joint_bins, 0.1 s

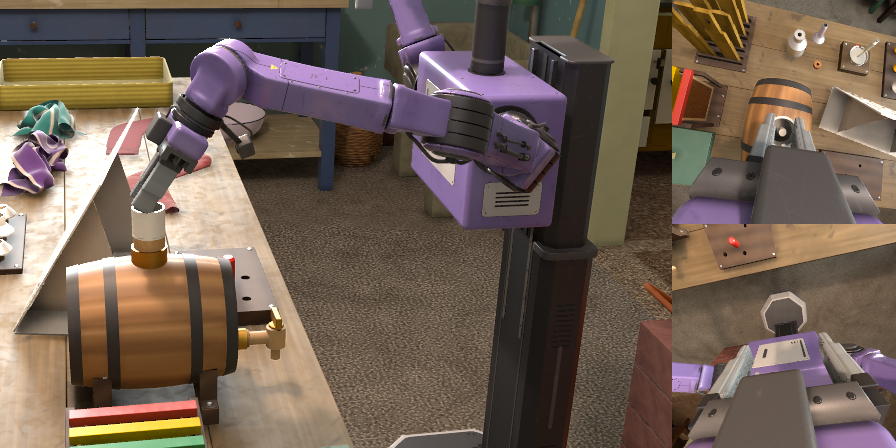R joints 161 20 79 82 96 146 -170, 286 -45 500, 0 0 -100, 0 -100 0, 94. L joints 126 46 61 60 -51 -81 33, 691 406 310, 54 0 -84, 0 -100 0, 26. Torso joints 658. Camera 777 1874 874, -22 -90 -38, -97 22 4

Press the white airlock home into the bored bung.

128 129 128 129 128 128 128 255 130 126 128 126 131 124 128 72 128
